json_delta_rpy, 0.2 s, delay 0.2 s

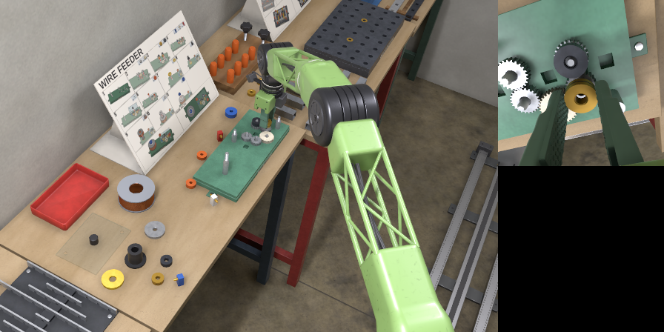R 1096 -323 52, 0 0 -100, 48 -88 0, 29. Base. Camera -18 574 1352, 55 -42 -72, -53 -85 9

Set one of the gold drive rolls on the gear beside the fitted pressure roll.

{"arm": {"position": {"x": 0.0, "y": 0.0, "z": -3.7}, "grip": 0.18}}
